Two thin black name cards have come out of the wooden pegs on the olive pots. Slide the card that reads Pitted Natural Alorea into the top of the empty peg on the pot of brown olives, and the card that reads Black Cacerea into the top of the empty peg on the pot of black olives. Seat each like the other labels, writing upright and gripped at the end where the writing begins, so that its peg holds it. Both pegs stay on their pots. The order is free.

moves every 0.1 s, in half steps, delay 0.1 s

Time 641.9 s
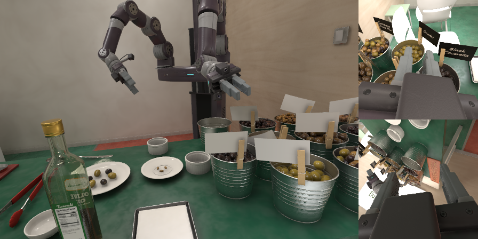C517 R446528479559568456494558581072e439434537 L544526383535533412407527473022e533447467

L498528514514440515500
L500530516516442512500
L495548514518450510500
L495564512515462508500
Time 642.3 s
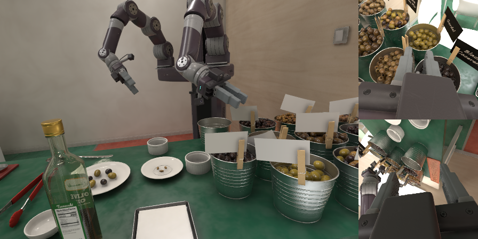C517 R446528479559568456494558581072e439434537 L543532385564545438425521438022e524453462

L506570502507476504500
L518568495502488501500
L522554493499494502500
L519536493
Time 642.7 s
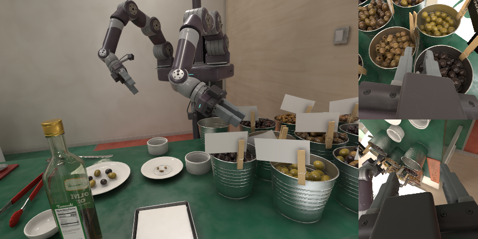C517 R446528479559568456494558581072e439434537 L544547385573551455438523425022e521468456

L511516496500500500500
L504504501500500500500
L500498503
hold
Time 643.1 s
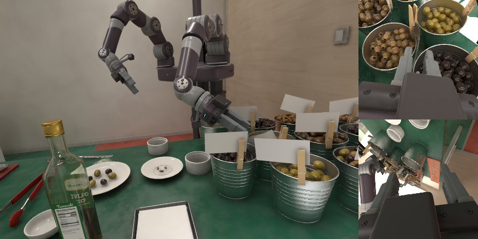C517 R446528479559568456494558581072e439434537 L546552384574551457439523424022e522473454

L502498501500500500495
L511506496
L518512492499500502500
L521514489
